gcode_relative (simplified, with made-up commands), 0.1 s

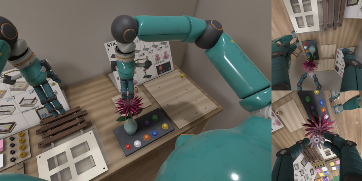R 410 70 307, -1 4 -100, -94 35 3, 35, tips 0 -26 145, 12 25 147, -12 26 147. L 477 291 343, -4 -19 -98, 98 -18 -1, 126, tips 0 75 145, 12 -74 147, -12 -74 147. Base. Camera 47 227 750, 58 -32 -75, -49 -87 -1

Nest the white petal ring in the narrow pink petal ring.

T1 G91 G1 X-5.6 Y-3.7 Z-1.0 A0.0 B0.0 C0.0 S19.8
